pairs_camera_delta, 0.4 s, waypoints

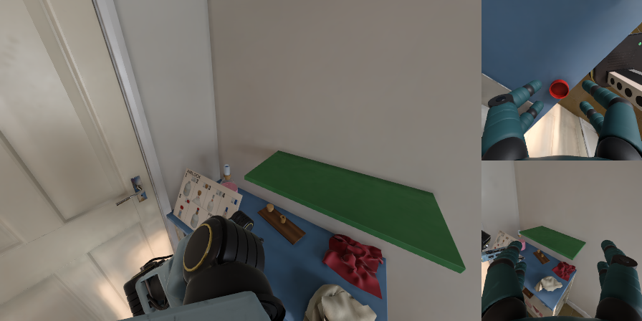R 335 148 -69, 12 -37 92, 98 -9 -16, 112, tips 19 -66 131, 19 66 131, -19 66 131, -19 -66 131. L -4 421 686, -3 88 47, 5 47 -88, 58, tips 19 37 131, 19 -37 131, -19 -37 131, -19 37 131. Base. Head 79 28. Camera 762, 0 -88 -47

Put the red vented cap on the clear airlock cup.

R: position x=+0 y=+0 z=+0 | L: position x=+1 y=+42 z=+29 rotation rx=+0.0 ry=+0.0 rz=-0.1 thumb thumb_x=+0 thumb_y=+0 thumb_z=+0 index index_x=+0 index_y=-1 index_z=+0 middle middle_x=+0 middle_y=+0 middle_z=+0 ring ring_x=+0 ring_y=+0 ring_z=+0 | base forward=+0 left=+0 turn_left=+0.0
